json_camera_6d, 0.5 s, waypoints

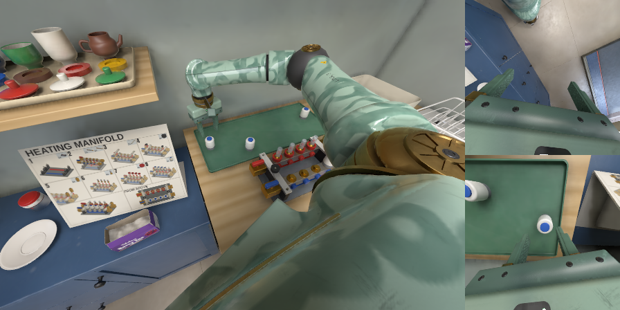R -92 -97 620, 3 64 77, -80 47 -37, 53. L -446 393 42, -1 64 76, -31 73 -61, 110. Base. Head -42 50. Camera 1409, 0 -64 -77
{"right": {"position": [-0.092, -0.097, 0.620], "rotation": [0.596, 0.605, -0.528, -0.802, 0.470, -0.368], "gripper": 0.053}, "left": {"position": [-0.446, 0.393, 0.042], "rotation": [0.951, 0.242, -0.193, -0.309, 0.726, -0.615], "gripper": 0.110}, "base": [0.000, 0.000, 0.000], "head": [-0.732, 0.872]}

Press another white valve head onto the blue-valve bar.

{"right": {"position": [-0.096, -0.057, 0.661], "rotation": [0.597, 0.605, -0.526, -0.802, 0.468, -0.372], "gripper": 0.053}, "left": {"position": [-0.446, 0.393, 0.043], "rotation": [0.951, 0.242, -0.193, -0.309, 0.726, -0.615], "gripper": 0.110}, "base": [0.000, 0.000, 0.000], "head": [-0.731, 0.871]}
